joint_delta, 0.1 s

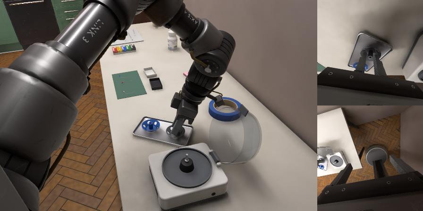R joints 157 -14 -133 79 -30 74 -161, 455 50 384, 0 0 -100, 0 -100 0, 110. L joints -52 135 8 96 -59 27 -80, 393 576 33, -34 15 -93, -39 -92 0, 22. Torso joints 670. Camera 221 25 526, 18 80 -58, 97 -25 -5

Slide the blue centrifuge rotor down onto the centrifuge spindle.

R501500501501500500501500 L542487487516492501489500
